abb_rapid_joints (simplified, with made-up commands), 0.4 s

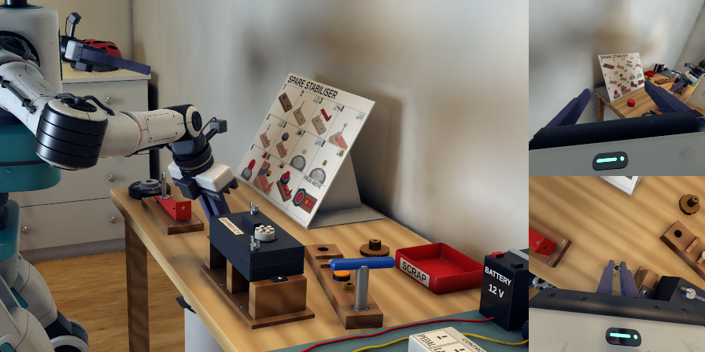R joints 63 73 -79 128 -118 60 29, 432 -246 41, 38 22 -90, 49 -87 0, 15. L joints -40 34 71 122 -55 71 -38, 335 410 270, 80 -57 -17, -53 -81 24, 128. Torso joints 319. Base. Camera 122 -1586 560, 26 92 -28, 96 -27 2
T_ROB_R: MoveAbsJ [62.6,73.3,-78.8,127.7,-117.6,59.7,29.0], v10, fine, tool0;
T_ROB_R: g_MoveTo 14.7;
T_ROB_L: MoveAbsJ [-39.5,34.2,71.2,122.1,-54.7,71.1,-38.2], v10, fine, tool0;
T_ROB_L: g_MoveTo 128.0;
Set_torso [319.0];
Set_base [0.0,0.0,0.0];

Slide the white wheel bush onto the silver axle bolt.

T_ROB_R: MoveAbsJ [67.7,68.1,-74.7,133.8,-114.8,70.7,37.2], v200, fine, tool0;
T_ROB_R: g_MoveTo 0.0;
T_ROB_L: MoveAbsJ [-39.5,34.2,71.2,122.0,-54.8,71.1,-38.2], v10, fine, tool0;
Set_base [0.1,0.1,0.0];
